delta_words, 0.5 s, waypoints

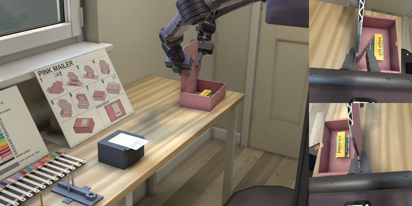R 199 565 1974, -30 71 -64, -90 0 43, 3. L 136 564 1829, 31 71 64, 90 -1 -43, 24. Base. Camera 713, 0 36 93, 100 -1 0

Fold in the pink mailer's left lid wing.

R right 1 near 1 ccw 1 close 3 L left 2 near 1 tipaway 0 close 24 B500500500
